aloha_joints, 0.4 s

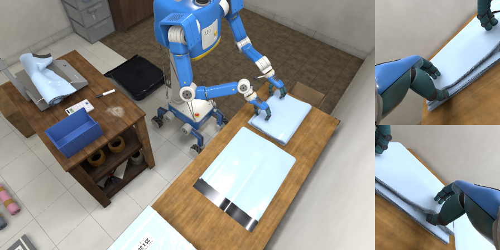R joints 19 17 -25 103 -5 -67 36, 625 -118 834, 28 0 -96, 96 -1 28, 45, tips 16 17 125, 21 77 126, 4 78 125. L joints 22 17 -30 103 -8 -69 41, 616 81 836, 28 0 -96, -96 1 -28, 47, tips 15 -16 125, 21 -77 126, 4 -77 126. Torso joints 604. Base. Camera 805 -1058 1967, -35 44 -83, 77 64 1
[0.377, 0.291, -0.529, 1.801, -0.132, -1.211, 0.722, 0.48, 0.015, -0.016, 0.125, 0.021, -0.077, 0.126, 0.004, -0.077, 0.126, 0.338, 0.300, -0.429, 1.798, -0.087, -1.163, 0.630, 0.47, 0.016, 0.017, 0.125, 0.021, 0.077, 0.126, 0.004, 0.078, 0.125, 0.604, 0.000, 0.000, 0.000]

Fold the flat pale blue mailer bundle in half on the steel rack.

[0.445, 0.275, -0.497, 1.743, -0.010, -1.321, 0.662, 0.48, 0.015, -0.016, 0.125, 0.021, -0.077, 0.126, 0.004, -0.077, 0.126, 0.411, 0.291, -0.403, 1.739, 0.024, -1.285, 0.578, 0.49, 0.016, 0.015, 0.125, 0.021, 0.078, 0.125, 0.004, 0.078, 0.125, 0.604, 0.000, 0.000, 0.000]
